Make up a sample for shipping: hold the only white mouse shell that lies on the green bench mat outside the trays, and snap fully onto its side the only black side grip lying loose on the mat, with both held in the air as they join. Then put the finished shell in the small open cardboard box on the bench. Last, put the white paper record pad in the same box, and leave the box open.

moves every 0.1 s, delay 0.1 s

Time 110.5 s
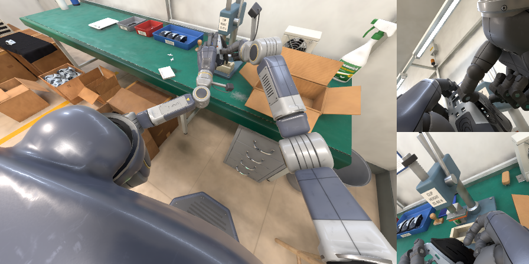C557 R524572401426540555563513576015t517526607i518567607m506544564r490542558l478541552e563580282 L515576401527526593507595471096t515508623i522384619m503392624r488435621l471427610e429604322

R501500498504497505500
R501499498503498504500
hold
hold
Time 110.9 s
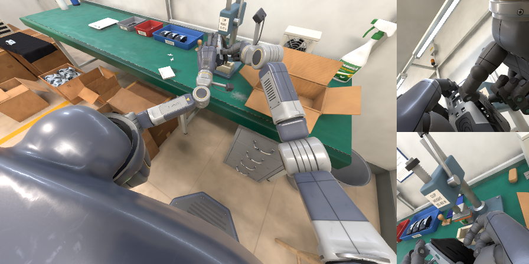C557 R524572401423533554560514579015t517526607i518567607m506544564r490542558l478541552e563583281 L515576401527526593507595471096t515508623i522384619m503391624r488435621l471427610e429604322

hold
hold
R498499499501501501500t500503498i500496499
R496499499501501502500
R494500499501500502500
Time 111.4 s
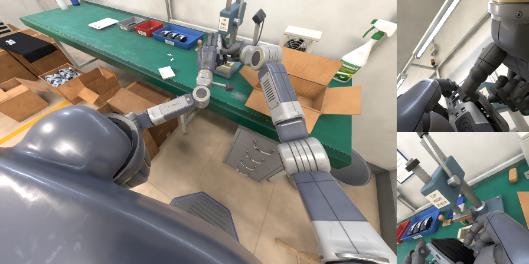C557 R523572401423532555561514578015t517526606i517567608m506544564r490542558l478541552e563584281 L515576401527526593507595471096t515508623i522384619m503391624r488435621l471427610e429604322

R494500499501500501500
R492501499
R491501498
R492501498 Ll502505499
